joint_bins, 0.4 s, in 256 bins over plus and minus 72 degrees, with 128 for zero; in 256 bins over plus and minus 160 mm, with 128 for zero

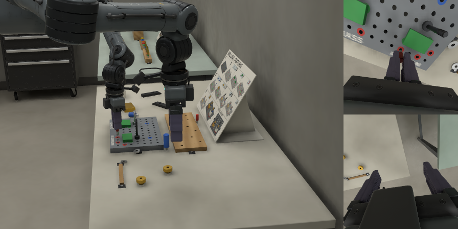R joints 75 67 -86 114 -84 -9 136, 401 -355 307, 0 0 -100, 0 -100 0, 94. L joints 29 61 -88 115 -46 -45 -36, 203 271 71, 0 0 -100, 34 -94 0, 10. Torso joints 674. Base. Camera 349 -1533 793, 3 93 -35, 100 -4 -2

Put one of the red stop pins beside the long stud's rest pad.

128 128 128 128 128 128 128 255 127 127 128 126 130 128 126 0 128 128 128 128
